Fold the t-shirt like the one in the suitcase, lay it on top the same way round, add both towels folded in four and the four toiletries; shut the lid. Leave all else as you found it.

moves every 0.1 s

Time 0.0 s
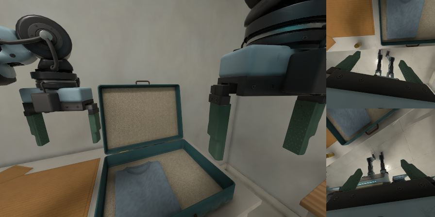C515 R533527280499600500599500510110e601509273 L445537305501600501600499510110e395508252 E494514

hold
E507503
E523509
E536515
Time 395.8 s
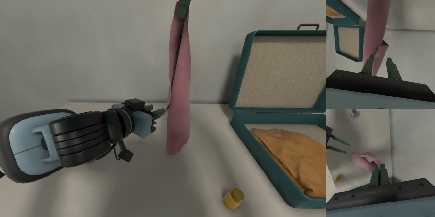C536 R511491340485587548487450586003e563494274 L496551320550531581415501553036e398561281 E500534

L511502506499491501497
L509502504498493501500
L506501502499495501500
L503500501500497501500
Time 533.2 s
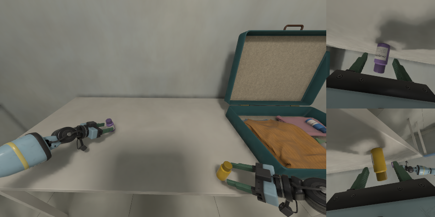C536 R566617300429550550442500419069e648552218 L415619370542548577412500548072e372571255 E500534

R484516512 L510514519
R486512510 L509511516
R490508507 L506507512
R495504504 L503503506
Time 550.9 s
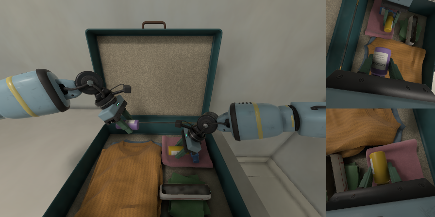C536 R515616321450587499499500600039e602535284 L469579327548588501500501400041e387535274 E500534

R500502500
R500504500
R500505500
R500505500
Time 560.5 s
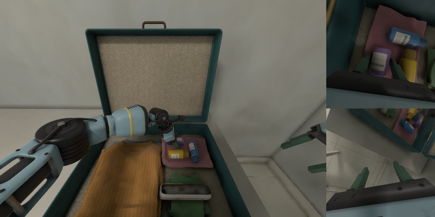C536 R603580294470592524440462570070e648550212 L522622341548588501501500400055e437559292 E500534

L498495500
L496488499
L493481499
L491477498500500501500
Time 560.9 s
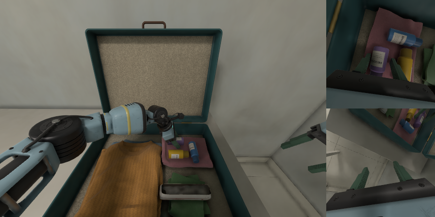C536 R603580294470592524440462570070e648550212 L520618340548588501501500400055e434556292 E500534

L491475498
L491475499
L493479499499500500500
L495485499
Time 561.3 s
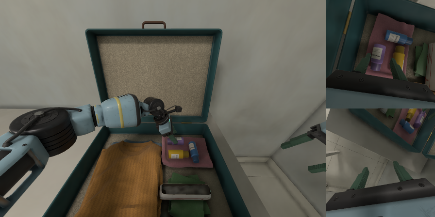C536 R603580294470592524440462570070e648550212 L516607339547588501501500400055e430550293 E500534

L498492499
hold
hold
hold
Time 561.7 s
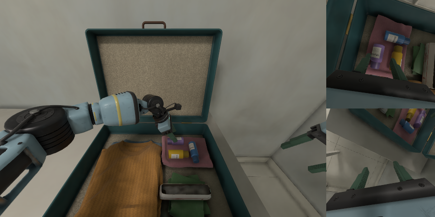C536 R603580294470592524440462570070e648550212 L516605339547588500501500400055e429549292 E500534

L492494497503500500500
L482486494506500501497
L472477492509499502500
L467471490511499502495
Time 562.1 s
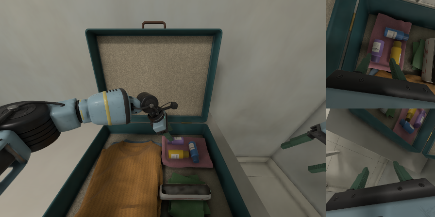C536 R603580294470592524440462570070e648550212 L509600337546588508502508400052e420543291 E500534

L466467491512499502500
L468465492512499502500
L471464495512499503500
L474463498512499503495
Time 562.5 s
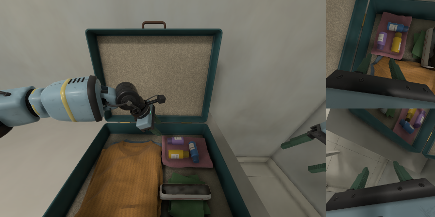C536 R603580294470592524440462570070e648550212 L497587334543587523503524403050e404532284 E500534

L478463501512499503500e480477484
L481462503512498502497e484476484
L484460506512498502500
L486458509513497502500
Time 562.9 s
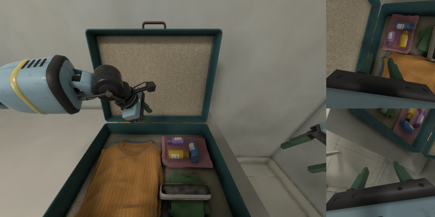C536 R603580294470592524440462570070e648550212 L487569335539582542504544410042e396523277 E500534

L488455511514497502500
L490453512514497501495
L491452513514497501500e498481489
L492452515513496501497e501480490
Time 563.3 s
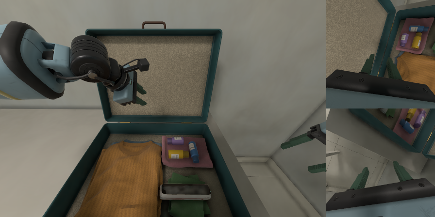C536 R603580294470592524440462570070e648550212 L482548339535572559507561421037e394515272 E500534

L493452515513496502500e503482492
L495453515514497502500
L497455515514498501500e504494499
L499457515513498501496e506497502
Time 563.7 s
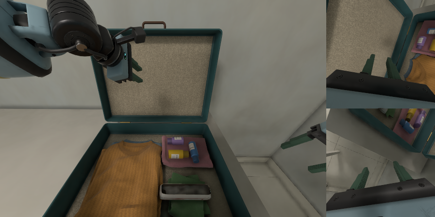C536 R603580294470592524440462570070e648550212 L479528346530560574509576435034e395509270 E500534

L501459517512499502500e509497504
L503459520512500502500e512500508
L504461524511501502500
L505462528511501502496
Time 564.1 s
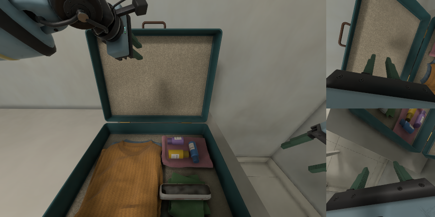C536 R603579294470592524440462570070e648550212 L480511354529547583506586449030e400509273 E500534

L507462530511501502500
L508463532511501502500
L509464535511501502500
L509467536511501502497
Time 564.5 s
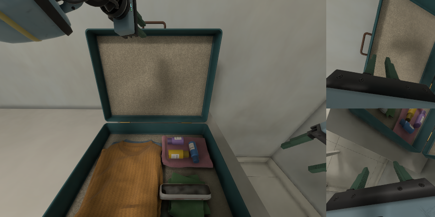C536 R603580294470592524439462570070e648550212 L483494368529535589502593463026e411506276 E500534

L508473530509501502500
L506481522507500501500
L504490511
L501497504
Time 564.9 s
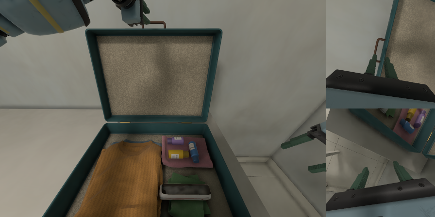C536 R603580294470592524440462570070e648550212 L486486377529527592500596472023e420505279 E500534

hold
hold
B501500500
B509500500
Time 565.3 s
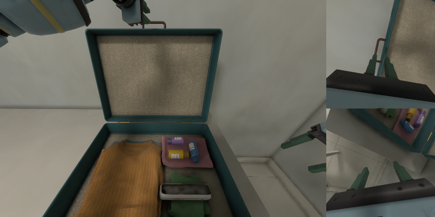C536 R603580294470592524440462570070e648550212 L486486378529526592501596472023e420505279 E500534

B521500500
B529501500
B526501500
B513500500
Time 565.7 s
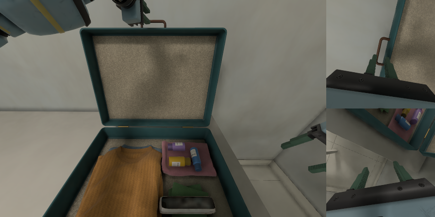C536 R603580294470592524440462570070e648549211 L486486378528527592501596472023e420505278 E500534

hold
hold
hold
hold
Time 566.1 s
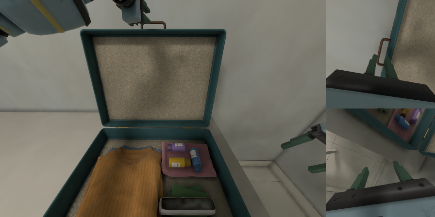C535 R603579294470592524440462570070e648550213 L486485377529526592501596473023e420505280 E500534

hold
hold
hold
hold
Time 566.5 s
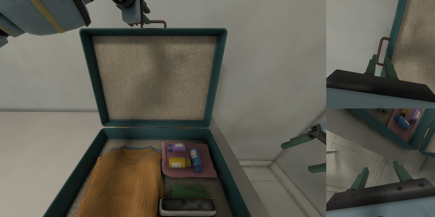C536 R603580294470592524440462570070e648550212 L486486378529526592501596473023e420505279 E500534

hold
hold
L501500502
L501500504
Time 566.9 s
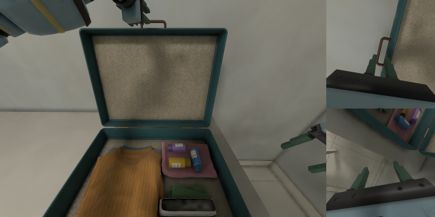C536 R603580294470592524440462570070e648550212 L486486378528526592501596472023e421505279 E500534

L501500506
L501500506
L502500506
L502500505
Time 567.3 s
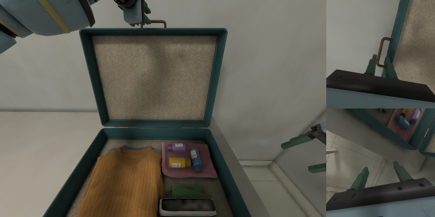C536 R603580294470592524440462570070e648550212 L487486381529526592501596472023e423506280 E500534

L501500505
L501500506
L501500506
L502500505
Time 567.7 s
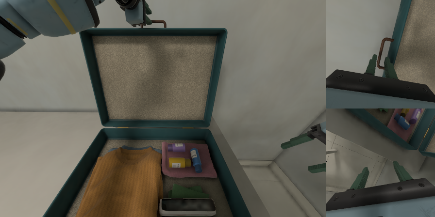C536 R603580294470592524440462570070e648550212 L487486383529526592501596472023e426506281 E500534

L502500505
L502500506
L502500506
L502501505
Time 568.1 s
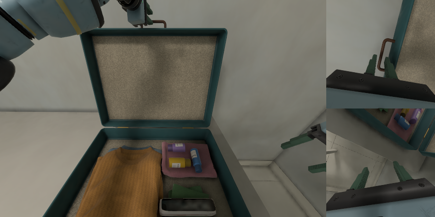C536 R603580294470592524440462570070e648550212 L488486385529526592501596472023e429507282 E500534

L501501505
L501501506
L502501506
L502501506
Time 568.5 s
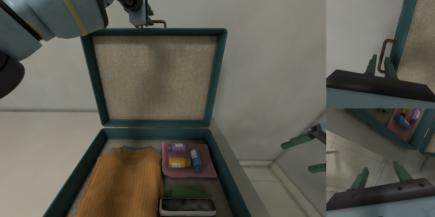C536 R603580294470592524440462570070e648550212 L488486387529526592501596472023e432507282 E500534

L502501505
L502501505
L501501505
L502502505
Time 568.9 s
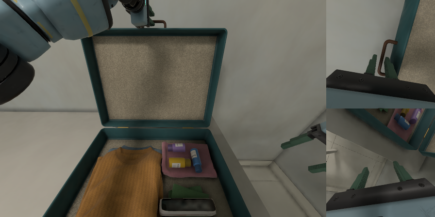C536 R603580294470592524440462570070e648550212 L489487390529526592501596472023e435508283 E500534

L502502505
L502502506
L501502506
L502502505
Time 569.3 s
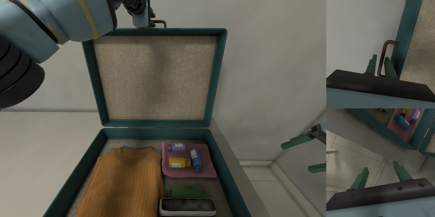C536 R603580294470592524440462570070e648550212 L490487392528526592501596472023e438509283 E500534

L502502505
L501502505
L501502505
L502502504
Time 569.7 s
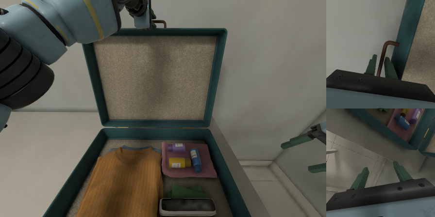C536 R603580294470592524440462570070e648550212 L490488394529526592501596473023e442510284 E500534

hold
hold
hold
hold
L500500500500500500496
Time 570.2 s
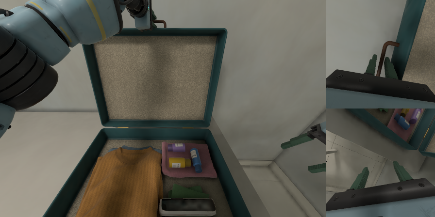C536 R603580294470592524440462570070e648550212 L491489395528526592501596473022e443510284 E500534

hold
L500500500500500500496
hold
L500500500500500500496
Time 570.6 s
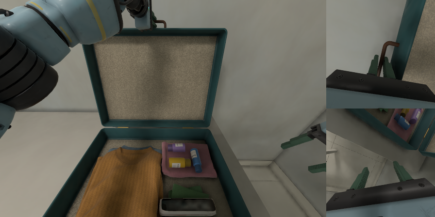C536 R603580294470592524440462570070e648550212 L491489395528527592501596472012e443510284 E500534

hold
L500498501500500500497
hold
hold
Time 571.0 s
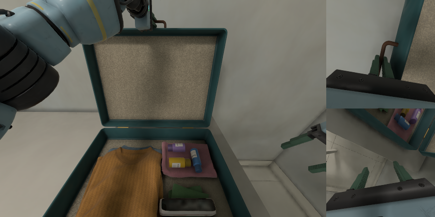C536 R603579294470592524440462570070e648550212 L491489395529527592500596472010e443510284 E500534

hold
L499498500
L500497498
L500496496
L500496493
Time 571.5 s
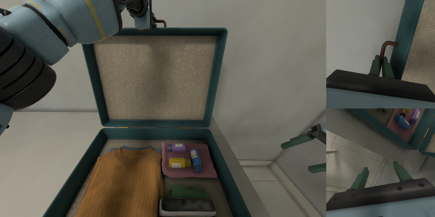C536 R603580294470592524440462570070e648550212 L491489394528527592500596472010e442510283 E500534

L500495492
L500496493
L500496493
L500496493
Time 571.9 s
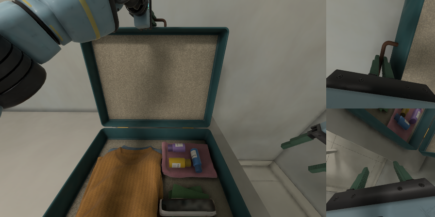C536 R603580294470592524440462570070e648550212 L491488392528527592500596472010e438509283 E500534

L500497493501501499500
L500497493
L500497493
L500497493500500498500
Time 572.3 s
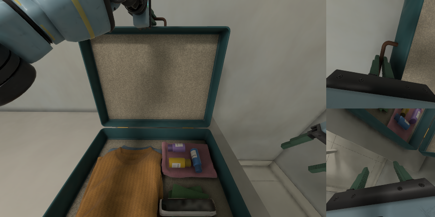C536 R603580294470592524440462570070e648550212 L491488389529526592499596473010e434508283 E500534

L500496493
L500496493
L500496493500501498500
L500496493
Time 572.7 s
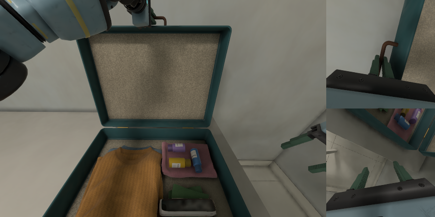C536 R603580294470592524440462570070e648550212 L491487387529526592500596473010e431508282 E500534

L500496493
L500496493
L500496493
L500496493500501499500
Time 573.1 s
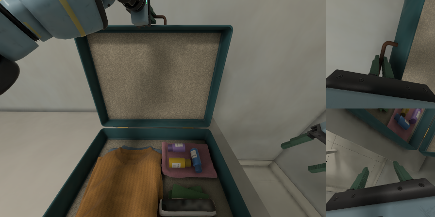C536 R603580294470592524440462570070e648550212 L491487384529526592501596473010e429507282 E500534

L500496493
L500496493
L500496493
L500495493
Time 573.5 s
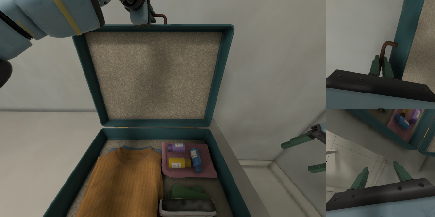C536 R603580294470592524440462570070e648550212 L491486382530526592500596472010e427506281 E500534

L500495492500501498500
L500495492
L500495492
L500495493
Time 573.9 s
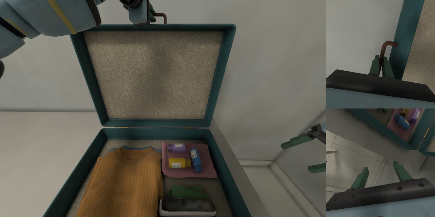C536 R603580294470592524440462570070e648550212 L491486379531526591501596472010e425506280 E500534

L500495493501501499500
L500495493
L500494492e495496496
L500494492e495495496
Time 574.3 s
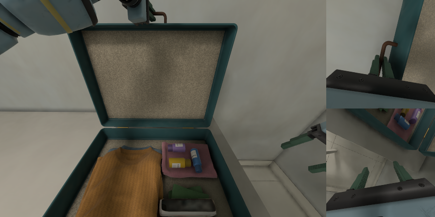C536 R603580294470592524440462570070e648550212 L491485377531526591500596472010e423505279 E500534

L500497499e500501501
L500496502
L500496501
hold
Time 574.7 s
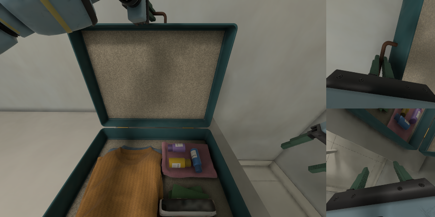C536 R603580294470592524440462570070e648550212 L491485377532526591500596472010e423506280 E500534

L500496498
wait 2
L500496494501501498500
L501497489
L501498483500501498500
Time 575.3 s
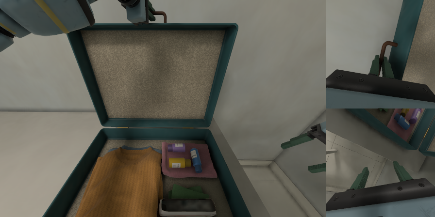C536 R603580294470592524440462570070e648550212 L491485375533525591501596473010e421506279 E500534

L501498480500502498500
L501499479
L501498478
L501499478500502499500
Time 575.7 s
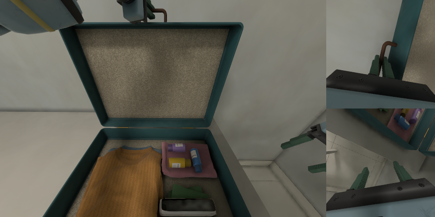C536 R603580294470592524440462570070e648550212 L491484368534525591501596473011e416505277 E500534

L501499479
L501499479499502498500
L501499479
L501499483e492497494
